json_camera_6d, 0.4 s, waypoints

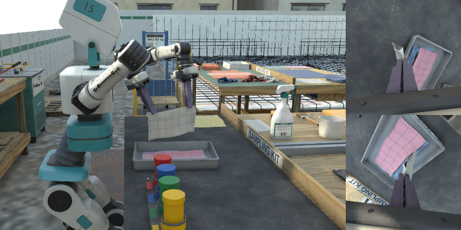R -84 -17 1550, 45 87 20, -53 8 85, 2. L 72 -43 1669, 11 99 0, 58 -6 -81, 2. Base. Camera 558, 0 -97 -24
{"right": {"position": [-0.084, -0.017, 1.550], "rotation": [-0.722, 0.482, -0.496, -0.528, 0.079, 0.846], "gripper": 0.002}, "left": {"position": [0.072, -0.043, 1.669], "rotation": [0.809, -0.089, 0.581, 0.578, -0.065, -0.814], "gripper": 0.002}, "base": [0.000, 0.000, 0.000]}

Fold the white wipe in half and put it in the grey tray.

{"right": {"position": [-0.086, -0.014, 1.542], "rotation": [-0.750, 0.462, -0.474, -0.485, 0.103, 0.868], "gripper": 0.000}, "left": {"position": [0.080, -0.040, 1.656], "rotation": [0.835, -0.091, 0.543, 0.537, -0.083, -0.839], "gripper": 0.005}, "base": [0.000, 0.000, 0.000]}
